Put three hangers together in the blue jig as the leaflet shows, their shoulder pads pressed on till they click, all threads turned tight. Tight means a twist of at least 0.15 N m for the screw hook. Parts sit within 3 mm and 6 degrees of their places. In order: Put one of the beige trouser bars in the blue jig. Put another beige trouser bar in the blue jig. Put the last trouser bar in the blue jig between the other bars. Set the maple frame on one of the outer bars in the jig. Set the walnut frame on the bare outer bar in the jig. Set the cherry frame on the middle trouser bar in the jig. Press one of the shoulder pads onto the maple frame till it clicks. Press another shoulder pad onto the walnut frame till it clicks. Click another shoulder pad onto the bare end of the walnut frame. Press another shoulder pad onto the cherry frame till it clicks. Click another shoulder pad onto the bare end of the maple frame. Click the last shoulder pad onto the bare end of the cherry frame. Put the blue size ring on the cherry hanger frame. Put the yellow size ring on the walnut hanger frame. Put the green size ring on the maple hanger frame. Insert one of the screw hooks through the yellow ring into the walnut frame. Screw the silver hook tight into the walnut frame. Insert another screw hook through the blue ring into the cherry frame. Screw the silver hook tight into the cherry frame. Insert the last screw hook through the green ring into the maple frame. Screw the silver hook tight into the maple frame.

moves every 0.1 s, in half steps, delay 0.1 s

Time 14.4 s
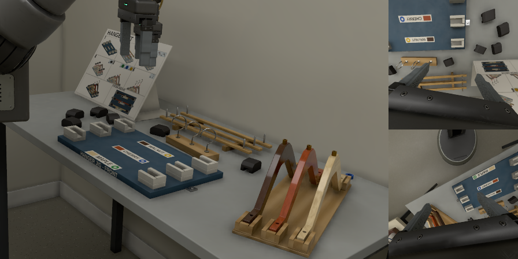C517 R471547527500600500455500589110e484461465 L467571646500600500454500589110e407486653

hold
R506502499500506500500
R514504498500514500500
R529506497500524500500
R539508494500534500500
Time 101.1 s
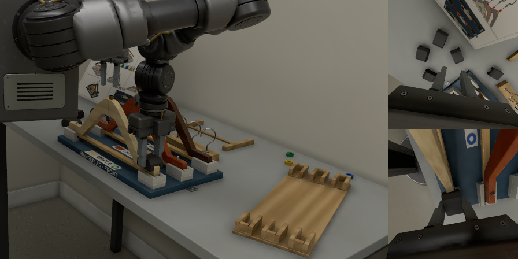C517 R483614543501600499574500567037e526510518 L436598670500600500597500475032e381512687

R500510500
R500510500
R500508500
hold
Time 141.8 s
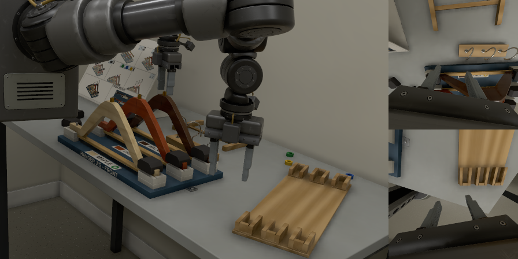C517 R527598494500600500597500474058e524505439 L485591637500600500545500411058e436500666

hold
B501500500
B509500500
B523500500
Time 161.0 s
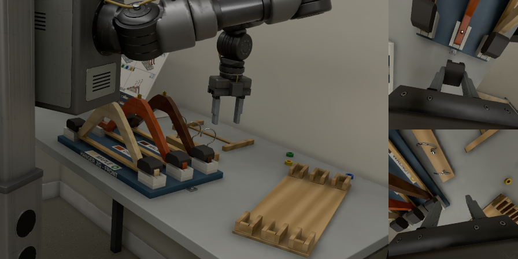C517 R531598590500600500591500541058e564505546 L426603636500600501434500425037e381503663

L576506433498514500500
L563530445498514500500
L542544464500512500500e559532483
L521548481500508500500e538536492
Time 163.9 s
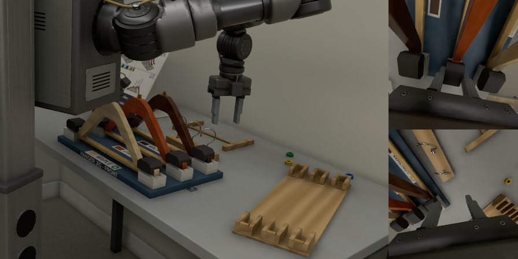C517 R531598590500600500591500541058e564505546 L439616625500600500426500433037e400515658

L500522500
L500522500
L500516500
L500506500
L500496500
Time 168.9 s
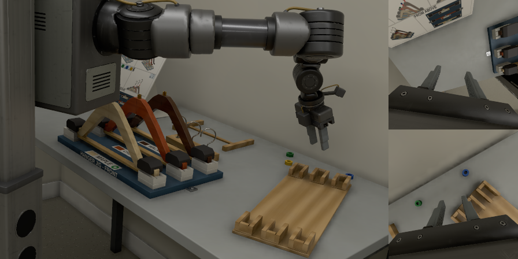C517 R602610593536592516541500409040e570524524 L412578680500600500517500401058e355490662

R561514498502542490500
R559518497502542488500
R551524496502540488500
R545528495502538488500
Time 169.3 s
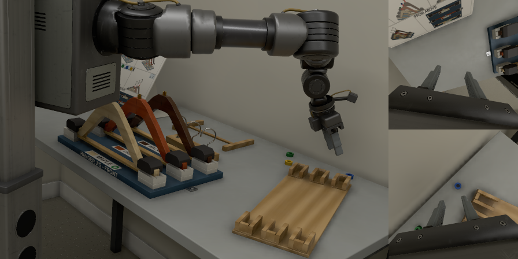C517 R613613592545589506515500401040e570526532 L412578680500600500517500401058e355490662

R533526495501530492500
R523522496499520494500
R511514498
R504506501500504498500
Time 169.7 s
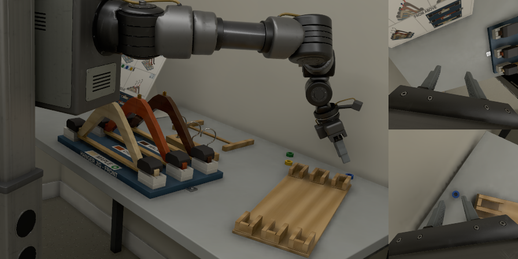C517 R620618591549587498496500400040e569529541 L412578680500600500517500401058e355490662

R500500500
hold
hold
R511524494
R522546489e498518512
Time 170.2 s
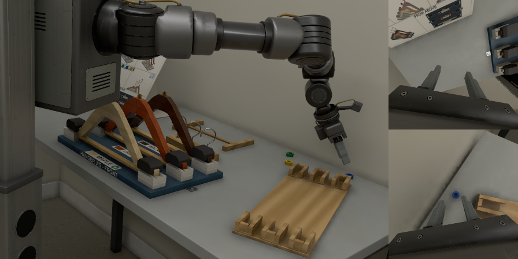C517 R620618591550587498496500400040e569530541 L412578680500600500517500401058e355490662

R531558487
R529550495
R519532497
hold
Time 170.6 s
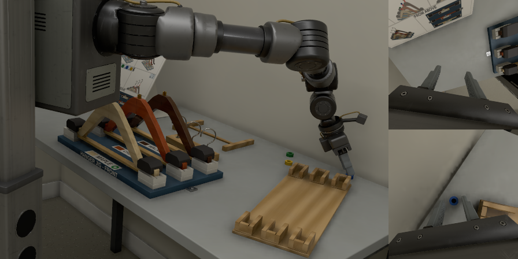C517 R625627590550587498495500400040e568534544 L412578680500600500517500401058e355491662

hold
hold
hold
R500500500500500500460
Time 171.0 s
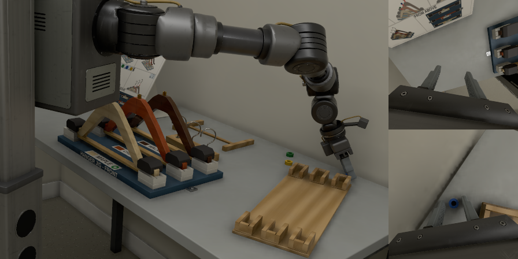C517 R625629590550587498496500400040e568535545 L411578680500600500517500401058e355491662

hold
hold
hold
hold
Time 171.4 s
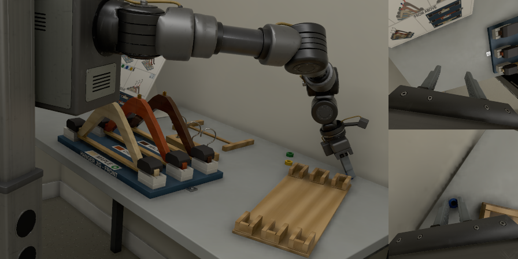C517 R625629590550587498496500400020e568535545 L412578680500600500517500401058e355491662

hold
R500498500
R500486500500496500500
R498470502500490500500
R489460502500480500500
R481458505500470500500
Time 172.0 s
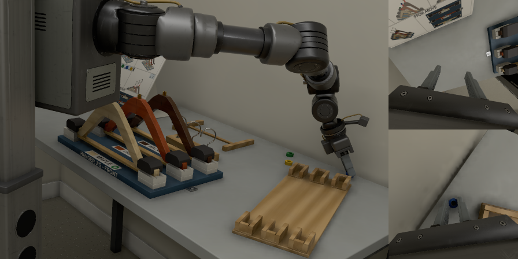C517 R625625590550587500500500400020e569532541 L412578680500600500517500401058e355491662

R469462505500462500500
R462464508500458500500e507488430
R454468509500456500500
R450470508500456500500
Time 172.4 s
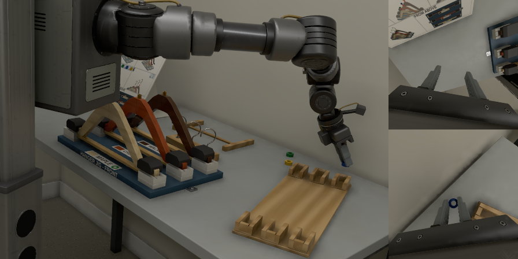C517 R619618591548587512524500403020e570529529 L412578680500600500517500401058e355490662

R444472509500456500500
R440472509500458500500
R438474508500458500500
R436476508500456500500
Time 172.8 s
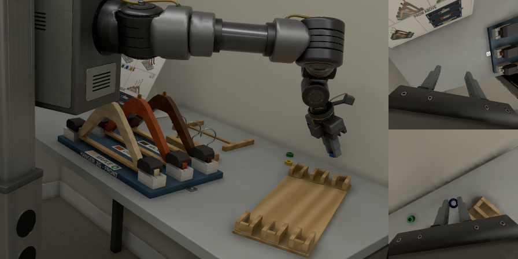C517 R610613593544587523548499412020e570528521 L412578680500600500517500401058e355490662

R434478508500456502500
R434478510500456502500
R432478509500458502500
R432478507500458500500
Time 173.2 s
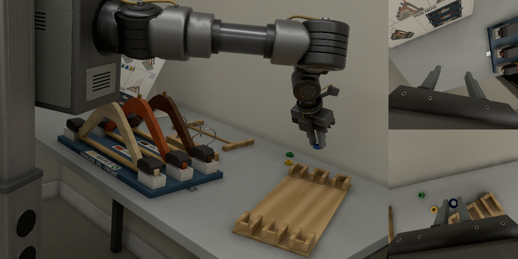C517 R598609594536587535571499429020e569528512 L412578680500600500517500401058e355490662

R430476507500456500500
R430476505500456500500
R430476507500456502500
R428476507500458502500
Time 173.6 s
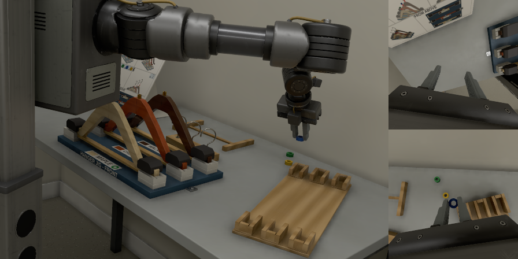C517 R583604595523587544589499455020e568529505 L412578680500600500517500401058e355490662

R426474506500456502500
R426476504500456500500
R426474504500456500500
R424474504500458500500
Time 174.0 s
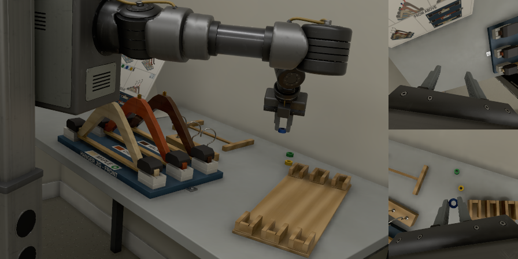C517 R571600596511587549598499479020e567529503 L412578680500600500517500401058e355490662

R424474504500458502500
R422474504500456502500
R420474503500456502500
R425476502500458500500
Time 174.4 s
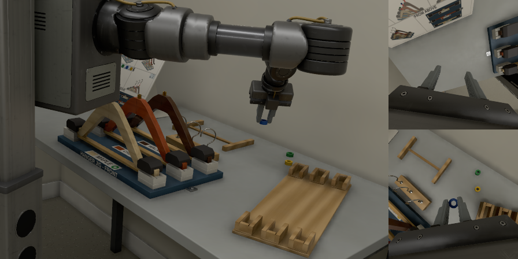C517 R556595597497587550600500507020e567528503 L412578680500600500517500401058e355490662

R449484502500472500500
hold
hold
hold
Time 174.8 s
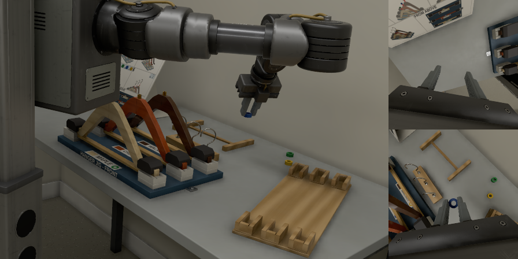C517 R546591598487587548596499526020e568527505 L411578680500600500517500401058e355490662

R500500498
hold
hold
hold
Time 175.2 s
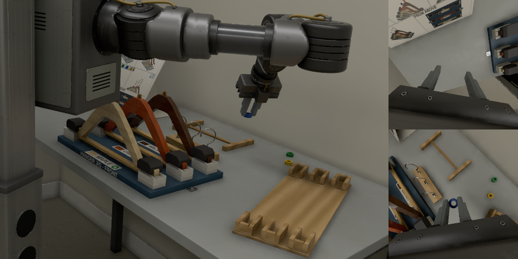C517 R546592597487587548597500526020e568527504 L412578680500600500517500401058e355490662

hold
R470490499500484500500e499488508
R441480501500468500500e504480515
R423470502500456500500
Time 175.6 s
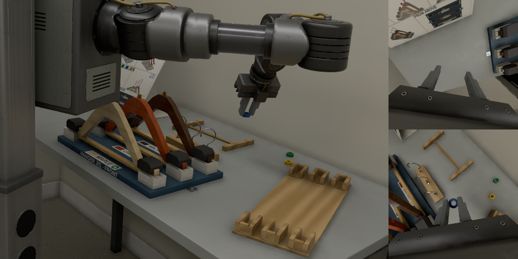C517 R543591597484587547595500532020e568527505 L412578680500600500517500401058e355490662

R421472501500456500500
R423474500500456500500
R423476498500456502500
R425474498500456502500
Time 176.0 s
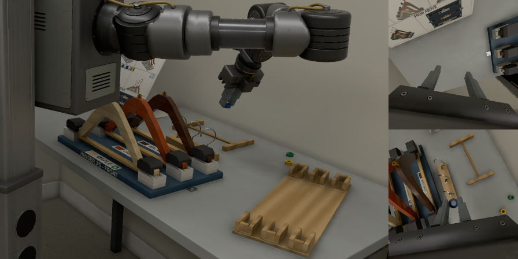C517 R529586597472587541582499557020e569522510 L411578680500600500517500401058e355490662

R427474498500456502500
R427474498500456500500
R428474496500456500500
R430476497500456500500e495464554
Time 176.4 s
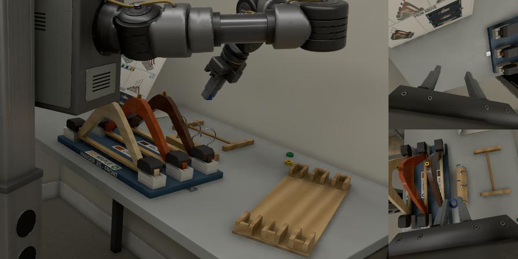C517 R515581597461587531562500578020e569518518 L412578680500600500517500401058e355490662

R432476497500456500500
R434476497500456500500
R432476495500456502500
R434476495500458502500
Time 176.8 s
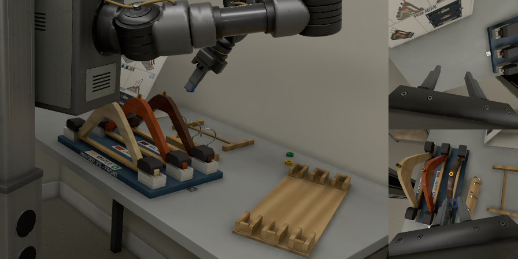C517 R500576596454587518534499594020e567510532 L412578680500600500517500401058e355490662

R434476495500458502500
R436478496500456500500
R438478496500456500500
R440480494500456500500
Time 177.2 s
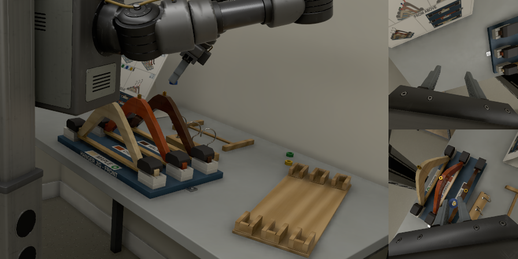C517 R490572596450587505510499600020e565506541 L412578680500600500517500401058e355490662

R444484495500458500500e471466566
R450488494500458500500
R456490495500456500500
R462496496500456500500
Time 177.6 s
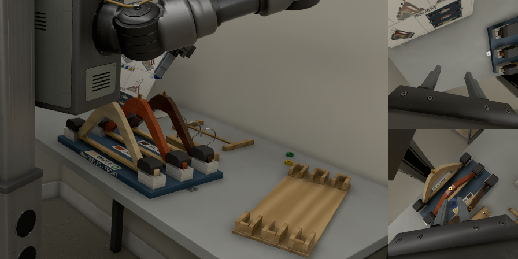C517 R479569595451587491482499598020e560500554 L412578680500600500517500401058e355490662

R466500495498456500500
R472504496498458502500
R477508494500458502500
R483514495500460500500
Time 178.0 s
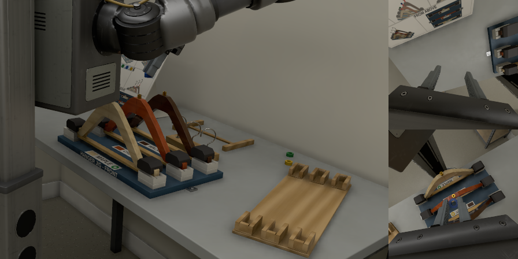C517 R473569594455586477454500589020e553497566 L411578680500600500517500401058e355490662

R489516494500460500500e466488545
R494518497500468500500
R498518498500478500500
hold
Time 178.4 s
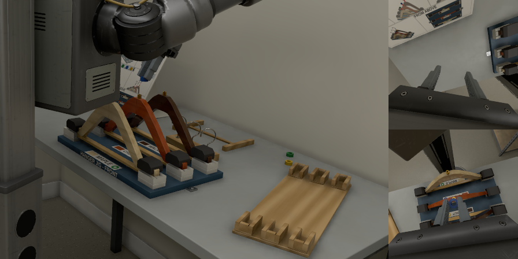C517 R471572593462586467435500576020e547496575 L411578680500600500517500401058e355491662

hold
hold
R500500500
hold
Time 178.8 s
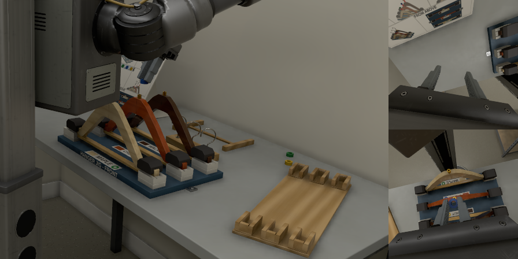C517 R471573593463586466433500574020e546496577 L412578680500600500517500401058e355490662

hold
hold
R500500500
hold
R500500502
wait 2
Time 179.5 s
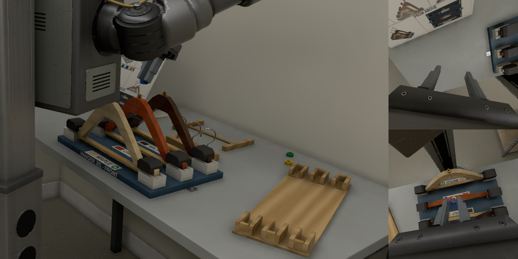C517 R471573593463586466433500574020e546496577 L412578680500600500517500401058e355490662

hold
R499506496
R495514493
R493518493
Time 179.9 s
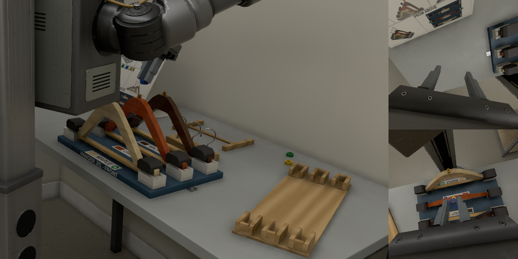C517 R471574593463586466433500574020e546496577 L412578680500600500517500401058e355490662

R493518495
R493518495
R493518493
R493518493
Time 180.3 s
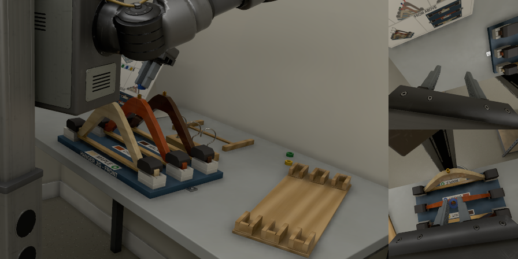C517 R470577592463586466433500574020e546499578 L412578680500600500517500401058e355490662

R495518493
R496514497
R498510498
R498508500
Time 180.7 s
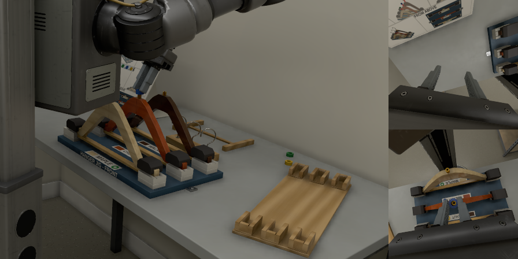C517 R469581591463586466433500574020e546501580 L412578680500600500517500401058e355491662

R500508500
R500508500
R500506500
R500504498
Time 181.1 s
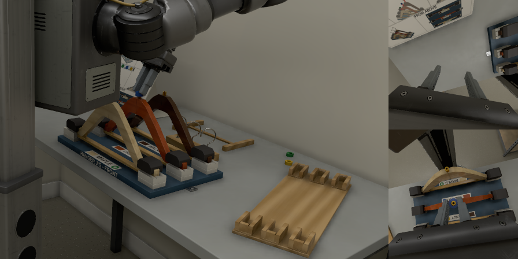C517 R469582591463586466433500574020e546502581 L412578680500600500517500401058e355490662

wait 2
R500500500
hold
R500502500
R500506500
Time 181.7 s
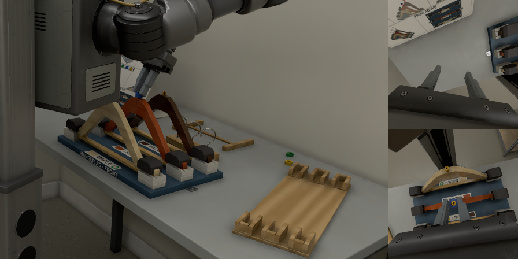C517 R469582591463586466433500574020e546502581 L412578680500600500517500401058e355490662

R500508500
R500508500
hold
hold
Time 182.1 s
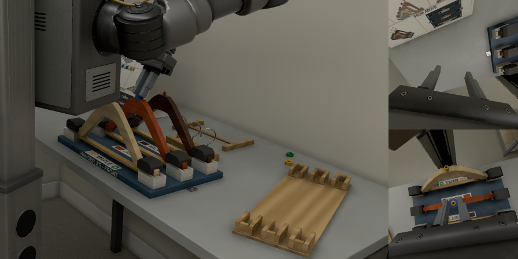C517 R469584591463586466433500574020e546503581 L411578680500600500517500401058e355490662

R500502500500500500520
hold
hold
hold
hold
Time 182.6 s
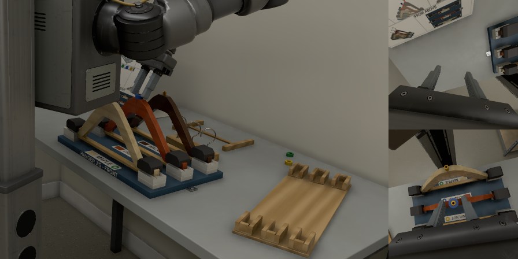C517 R469584591463586466433500574040e546504581 L412578680500600500517500401058e355491662

hold
R500498500
R500484500
R500468500502504498500
R500462500502514498500
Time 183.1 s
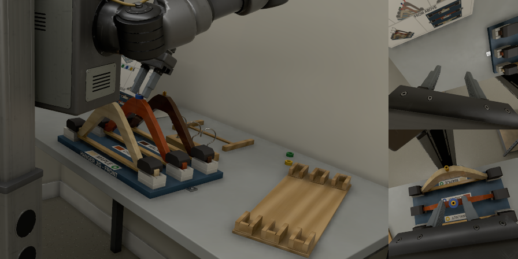C517 R469582591463586466433500574040e546503581 L412578680500600500517500401058e355491662

R502464502503526496500
R507468505503536496500e525482455
R515470506503542496500e527484448
R521476507503544496500e529488444
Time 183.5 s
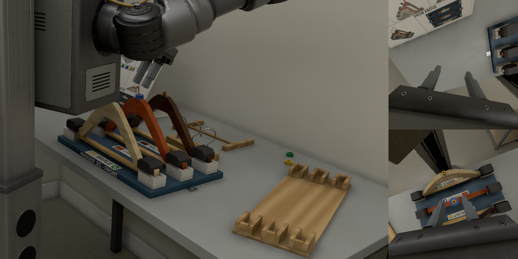C517 R470576592460588475447500585040e549499575 L411578680500600500517500401058e355490662

R527482508503542494500e527492448
R535488510503542494500e527496446
R541492509501542494500
R549500510501544494500
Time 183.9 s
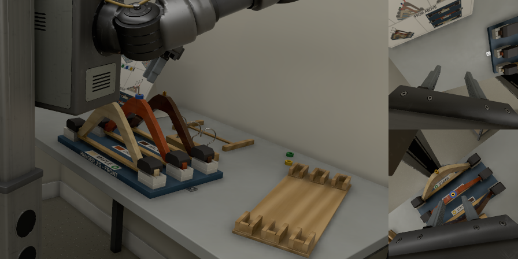C517 R475572593457590488473499596040e554497565 L411578680500600500517500401058e355490662

R557506511501544492500
R565514512501542492500
R569518511499542492500
R571520511499542492500
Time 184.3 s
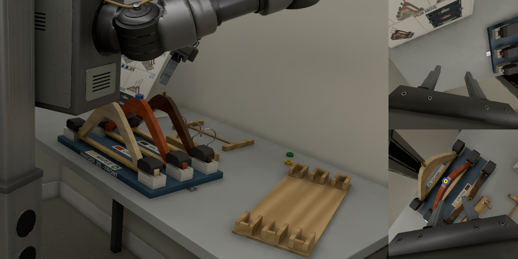C517 R486574595460592501501500600040e560499554 L412578680500600500517500401058e355490662

R573522512499544492500
R571522511497542491500e515512458
R571524509497542491500
R571524511497542491500
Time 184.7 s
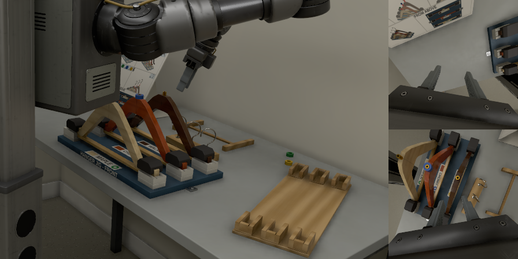C517 R500578598466593510529500596040e564503545 L412578680500600500517500401058e355491662

R571524511497544491500
R569526509497544491500
R569526509497542491500
R567528509495542493500
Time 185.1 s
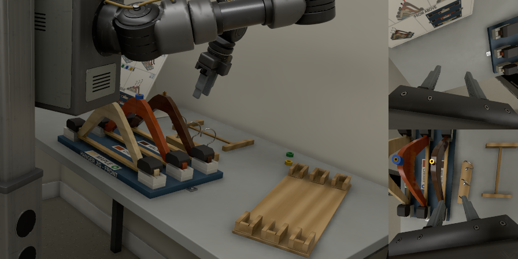C517 R513583600474595517554500584040e566507539 L412578680500600500517500401058e355491662

R562526508495540495500
R540518504497528495500
hold
R504500501
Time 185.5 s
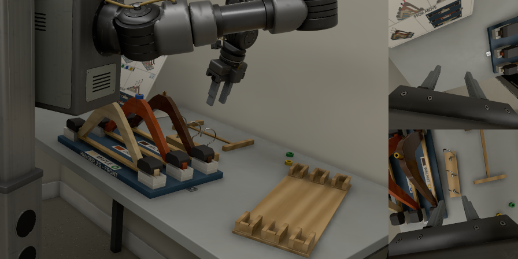C517 R524587601481596519572500570040e567510536 L412578680500600500517500401058e355491662

hold
hold
R522512502498516498500e501498496
R544524505496532497500
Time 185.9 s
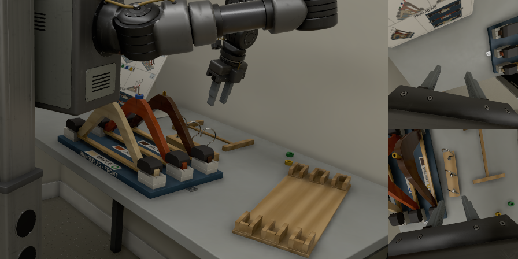C517 R524587601482597519572500569040e567510536 L411578680500600500517500401058e355491662

R562530506494542497500
R564528506494542497500
R566528507495544495500
R564526506495544495500
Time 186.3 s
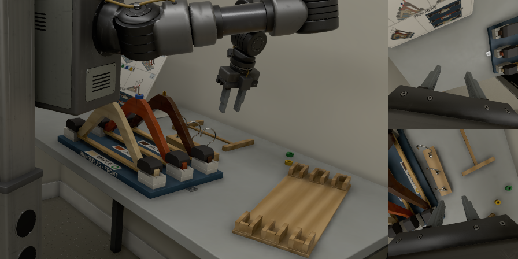C517 R535593602489597519588500548040e568512535 L412578680500600500517500401058e355491662

R564524508494542497500
R564522506494542499500
R566522507496542499500
R566522505496544497500
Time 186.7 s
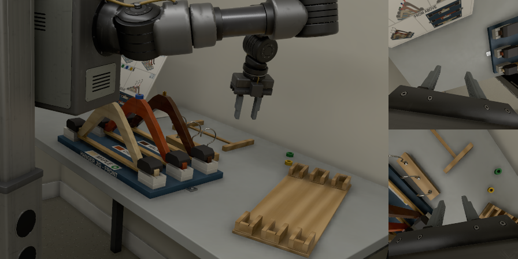C517 R547597603495598518598501522040e568514535 L412578680500600500517500401058e355491662

R566520505494544497500e498500512
R564518506494544499500
R564518508496542499500
R564520506496542499500
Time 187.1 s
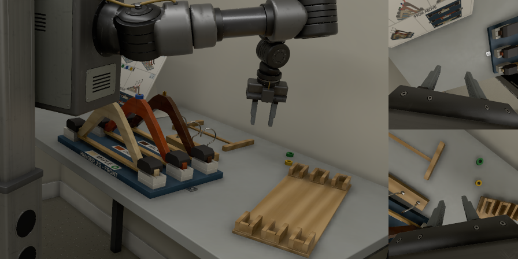C517 R560601605501599515600500493040e568515537 L412578680500600500517500401058e355491662

R564520504496542499500
R562520504494544501500
R558522503494544501500
R554526505493542503500
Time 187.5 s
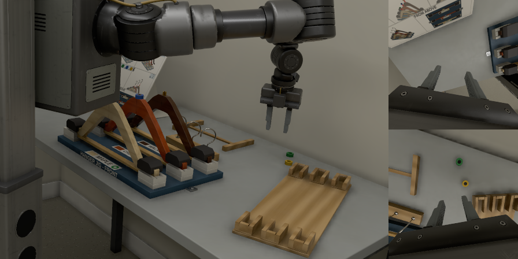C517 R572605605504599511594500465040e568517540 L412578680500600500517500401058e355491662

R548530504493542503500
R542532503493542503500
R534536501491542505500
R524538500491538507500
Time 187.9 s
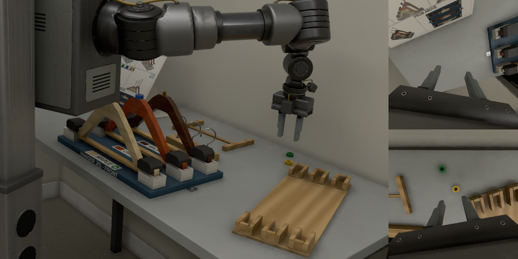C517 R581611606503600505580500441040e567520546 L412578680500600500517500401058e355491662

R514536500493530505500
R506530499495520503500
R502516500498510502500
R500506500
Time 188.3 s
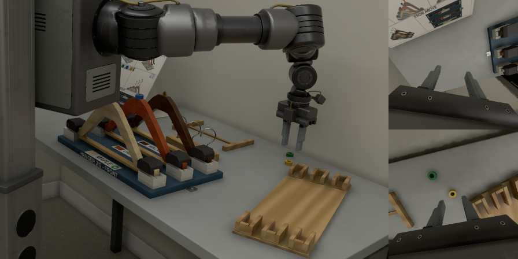C517 R583617606500600500568500427040e566524552 L412578680500600500517500401058e355491662

hold
hold
hold
R500526500
R498552502500502500500
